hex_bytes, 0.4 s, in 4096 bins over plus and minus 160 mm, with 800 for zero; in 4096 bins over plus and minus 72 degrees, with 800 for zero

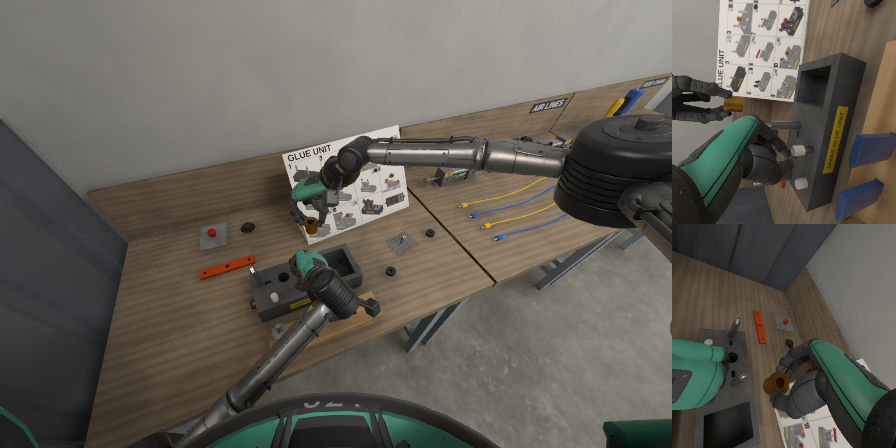R -64 436 412, 1 100 1, -95 1 30, 27, tips 15 23 124, 24 66 126, 6 65 126, -10 43 56, -22 42 51. L -88 532 299, -57 82 7, -11 1 -99, 0, tips 15 -38 124, 16 -56 125, 7 -43 75, -10 -40 66, -22 -39 60. Base. Head -2 47. Camera 657, 0 74 68, 100 0 0

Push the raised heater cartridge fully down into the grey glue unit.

800800800800800800E038008008008008008008008008008008008008008008008337FA842800800800FFF800800800800800800800800800800800800800800800800800800800800
